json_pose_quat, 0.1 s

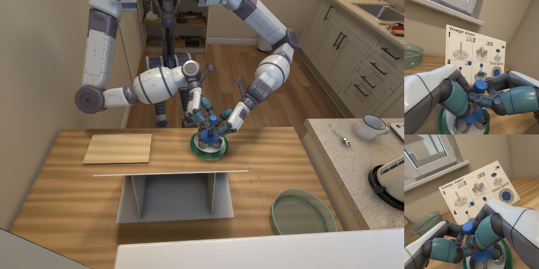R 515 78 139, 60 52 -60, 65 -76 0, 0, tips 23 46 152, 25 66 154, 9 56 79. L 519 83 109, -23 -69 -69, -95 32 0, 1, tips 22 -41 153, 25 -69 155, 9 -56 78. Base. Camera 1060 -165 761, -61 23 -76, 28 96 6
{"right": {"position": [0.515, 0.078, 0.139], "rotation": [0.157, -0.840, -0.312, -0.416], "gripper": 0.000, "thumb": [0.023, 0.046, 0.152], "index": [0.025, 0.066, 0.154], "middle": [0.009, 0.056, 0.079]}, "left": {"position": [0.519, 0.083, 0.109], "rotation": [0.322, 0.535, -0.747, 0.230], "gripper": 0.001, "thumb": [0.022, -0.041, 0.153], "index": [0.025, -0.069, 0.155], "middle": [0.009, -0.056, 0.078]}, "base": [0.000, 0.000, 0.000]}

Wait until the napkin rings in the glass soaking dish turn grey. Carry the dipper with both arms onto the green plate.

{"right": {"position": [0.517, 0.074, 0.125], "thumb": [0.026, 0.061, 0.147], "index": [0.027, 0.053, 0.149], "middle": [0.009, 0.056, 0.078]}, "left": {"position": [0.521, 0.080, 0.096], "rotation": [0.321, 0.535, -0.747, 0.230], "gripper": 0.000, "thumb": [0.025, -0.058, 0.148], "index": [0.028, -0.053, 0.149]}}
